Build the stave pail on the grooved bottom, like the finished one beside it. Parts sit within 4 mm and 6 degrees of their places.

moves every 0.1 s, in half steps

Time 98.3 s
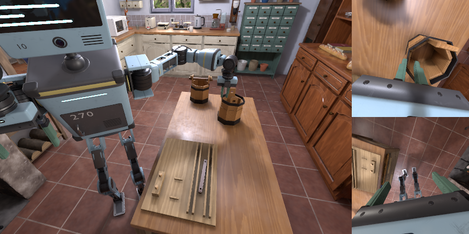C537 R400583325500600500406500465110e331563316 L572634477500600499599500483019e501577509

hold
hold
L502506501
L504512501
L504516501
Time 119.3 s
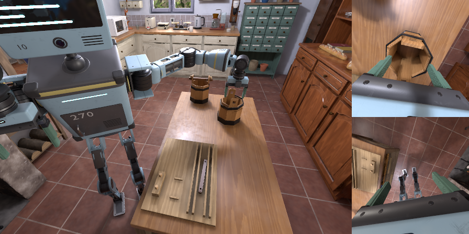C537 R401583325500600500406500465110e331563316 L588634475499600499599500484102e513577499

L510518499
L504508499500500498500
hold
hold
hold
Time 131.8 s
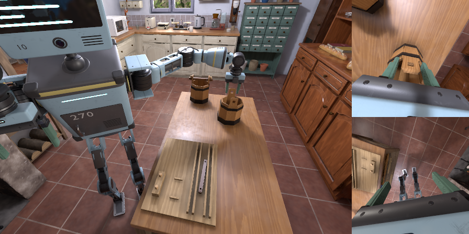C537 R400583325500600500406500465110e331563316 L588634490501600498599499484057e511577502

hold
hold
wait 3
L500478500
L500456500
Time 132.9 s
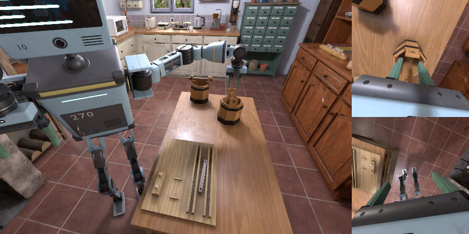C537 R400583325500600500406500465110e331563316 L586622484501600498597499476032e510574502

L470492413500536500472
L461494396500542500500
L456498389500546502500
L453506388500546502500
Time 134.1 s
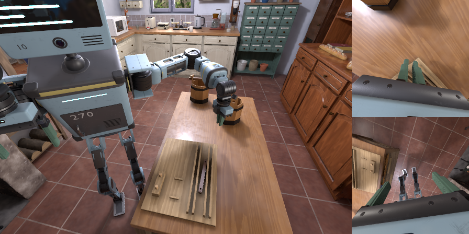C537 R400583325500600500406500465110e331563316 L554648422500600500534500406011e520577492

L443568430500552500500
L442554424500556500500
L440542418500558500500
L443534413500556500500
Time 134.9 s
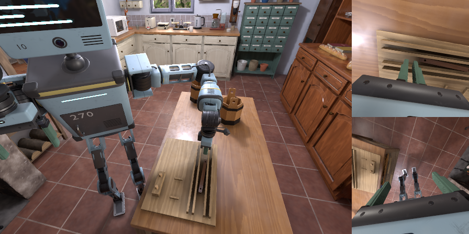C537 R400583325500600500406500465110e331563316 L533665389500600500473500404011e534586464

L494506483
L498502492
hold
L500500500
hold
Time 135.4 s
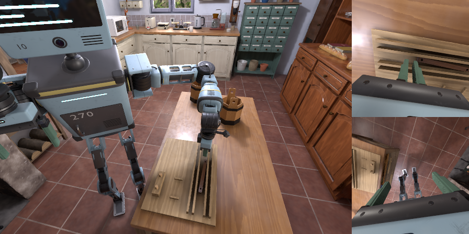C537 R400583325500600500406500465110e331563316 L532666388500600500473500404011e535587462

hold
L500514500500500500488
L498530499
L498534499
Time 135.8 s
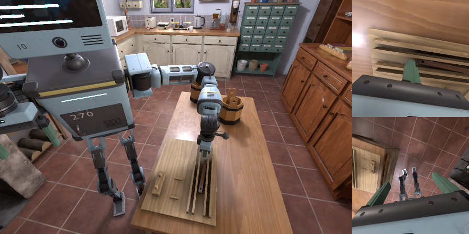C537 R400583325500600500406500465110e331563316 L532670388500600500473500404000e535587461

L500530498
L498518490
L496506483
L493500465
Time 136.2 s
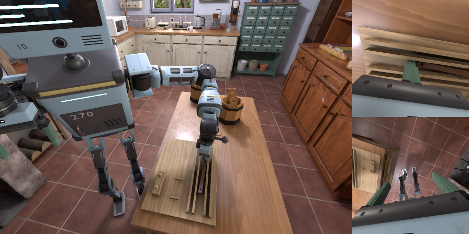C537 R400583325500600500406500465110e331563316 L531673385500600500473500404000e535589458

L491498449
L488500437
L487500431
L484500430e503510431
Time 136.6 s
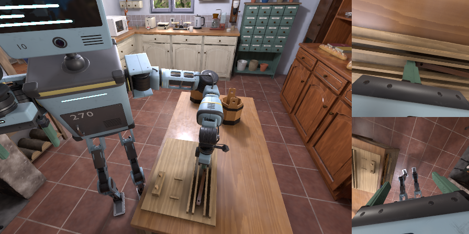C537 R400583325500600500406500465110e331563316 L528673371499600500473500404000e537593446

L485500432
L490498443
L494498458
L497500478
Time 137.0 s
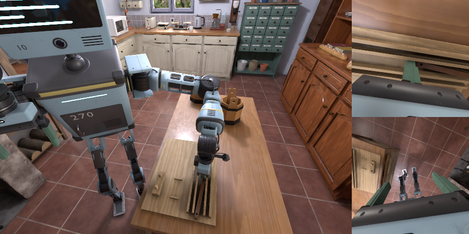C537 R400583325500600500406500465110e331563316 L526673359500600500473500404000e536594434

hold
R500500500
hold
L500496500
L500476506
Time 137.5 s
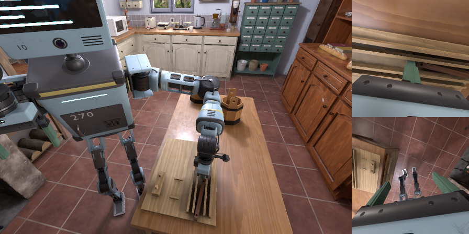C537 R400583325500600500406500465110e331563316 L526672359500600500473500404000e536595433

L501450510500500500540
L500418506
L497394497
L492378475
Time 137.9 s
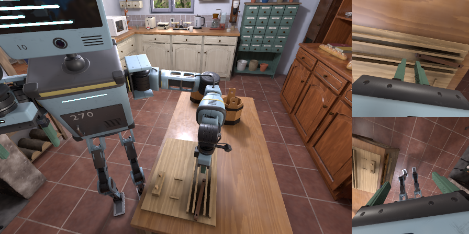C537 R400583325500600500406500465110e331563316 L526659360500600499473499404023e537590437

L487374458e498464459
L484372446e495460446
L484374444e490458436
L488384445
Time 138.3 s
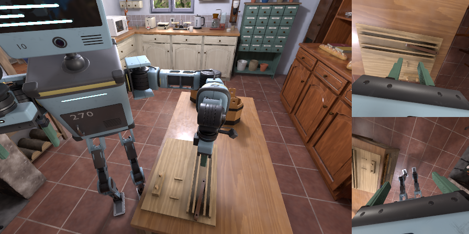C537 R400583325500600500406500465110e331563316 L523627350500600500473500404040e536582426

L494394450
L497422462
L498454476
L499478490
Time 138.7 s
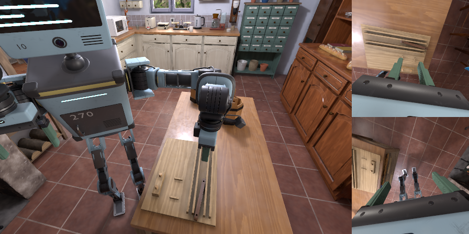C537 R400583325500600500406500465110e331563316 L522610341500600500473500404040e533576415

L501494498
hold
hold
hold
hold
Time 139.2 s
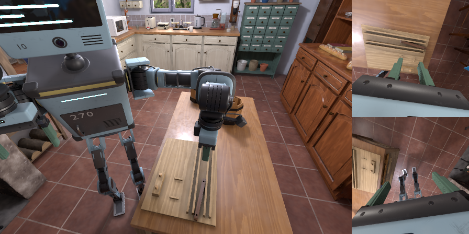C537 R400583325500600500406500465110e331563316 L522609341500600500473500404040e533575415

hold
L501502498498500499500
L502502493495500497500
L503502489493502498500
L506502484491504496500
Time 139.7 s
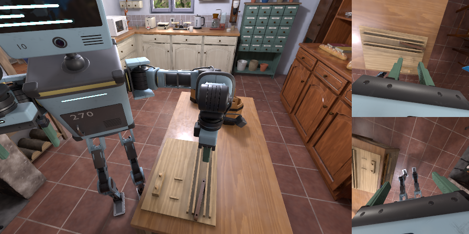C537 R400583325500600500406500465110e331563316 L522609340501600498473498404040e533575415

L509502477488504493500
L512502472483506492500
L513502468481508490500e502496510
L514500466479510489500
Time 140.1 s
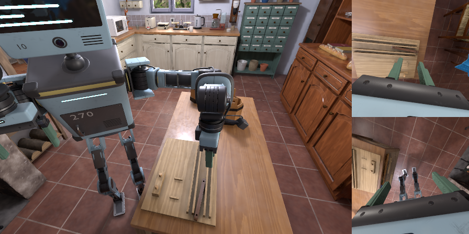C537 R400583325500600500406500465110e331563316 L525610333507599485467488406040e533576416

L515496461476512487500
L515492455473514484500
L516488450471516483500
L514484449468518481500e503496514
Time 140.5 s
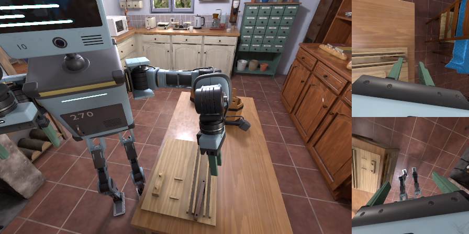C537 R400583325500600500406500465110e331563316 L527608325514594468457476413040e534577417

L514480449467520477500
L512472448467524475500
L507466447465526474500
L499460447464528470500e504502516
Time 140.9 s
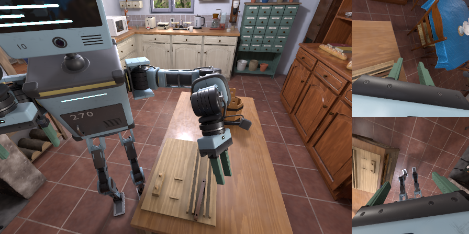C537 R400583325500600500406500465110e331563316 L530602312522576439436464432040e534577419

L492454451463530466500e503500514
L484444452462534464500e503502514
L477444456462536462500e503504514
L467436461461538460500
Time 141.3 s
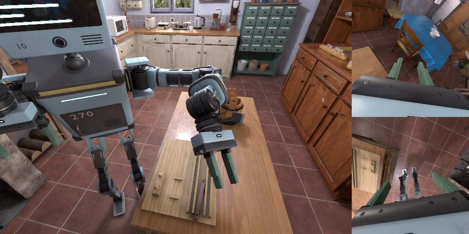C537 R400583325500600500406500465110e331563316 L527590301521549415413469461040e535577422

L457436468462540456500
L448430474459540453500
L439432478461542450500e501498506
L432434484462542446500e500494500
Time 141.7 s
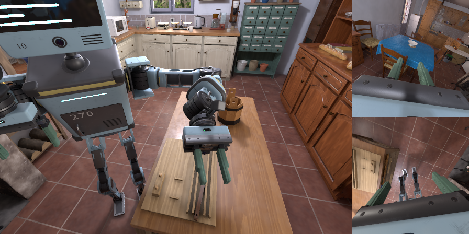C537 R400583325500600500406500465110e331563316 L516576295504517401400497496040e535578423

L427436489459542444500e499498494
L422444493461542442500
L421454497462542437500
L419468500463540433500
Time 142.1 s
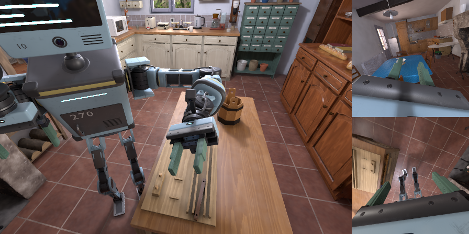C537 R400583325500600500406500465110e331563316 L499563294473492404413544520040e535577421

L422480501464540431500
L424494503465540428500e489494466
L431514503467538426500
L439534503471536425500
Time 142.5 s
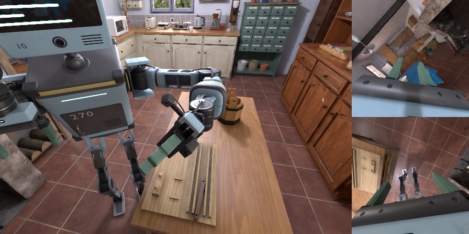C537 R400583325500600500406500465110e331563316 L482562294441492420457588522040e532576414

L449546503475536426500
L462558503479538427500e483496457
L476570504484538428500e481498457
L491580504488536429500e480492462
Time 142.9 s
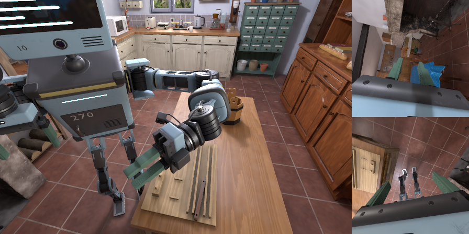C537 R400584325500600501406500465110e331564316 L474576295423519439517598509040e529575405

L502574508493534430500e479484464
L517588510499532432500e480488468
L530578511502532435500e477488467
L541574514505530439500e480492468
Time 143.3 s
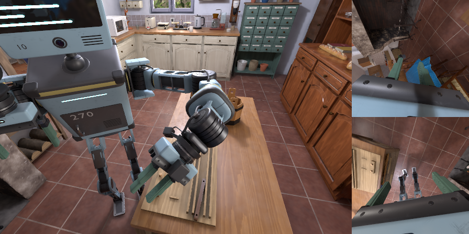C537 R400583325500600500406500465110e331563316 L477593297429556457564577495040e524572397

L550566516510528442500e479490472
L556560519515526445500e477494467
L558540518514524451500e478490470
L561542522517520454500e480490476
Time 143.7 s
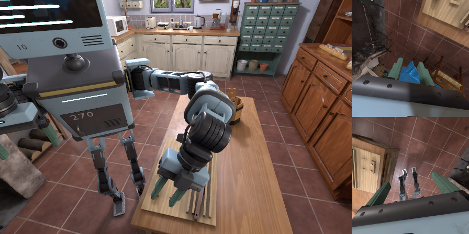C537 R400584325500600500406500465110e331564316 L489606301452584476588546485040e520571391

L562524524518518458500e480490476
L558516525519516462500e480492478
L554518526522512466500e481494480
L549504523519510468500e483492482
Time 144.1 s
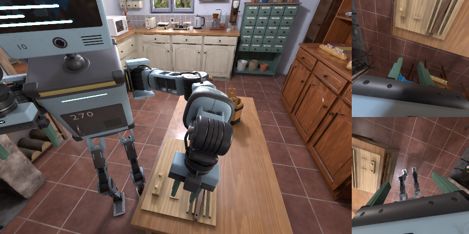C537 R400583325500600500406500465110e331563316 L502610306477597494595522478040e515569386

L545502524518508473500e486494487
L541498523519508477500e484496485
L536494520517506479500e484494487
L527494516514504482500e489500490
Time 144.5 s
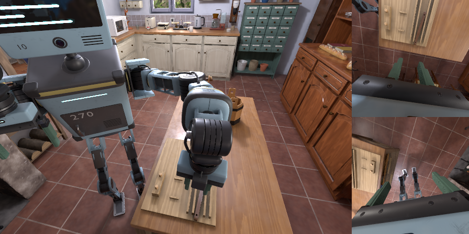C537 R400583325500600500406500465110e331563316 L511610311495600508596507474040e512567383

L522494515511502487500
L517494512510502489500
L513494509506502492500
L505498505
